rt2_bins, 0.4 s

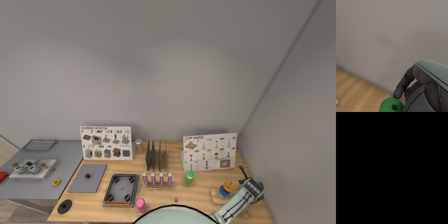R 499 -457 122, 35 6 -94, 21 -98 1, 25, tips 22 25 129, 22 86 131, 8 52 78, -13 50 69. Head 9 40. Camera 114 13 979, 76 12 -64, 16 -99 0

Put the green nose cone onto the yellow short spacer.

0 115 155 196 128 127 123 231 128 128 128 128 128 128 128 130 127 128 129 127 128 128
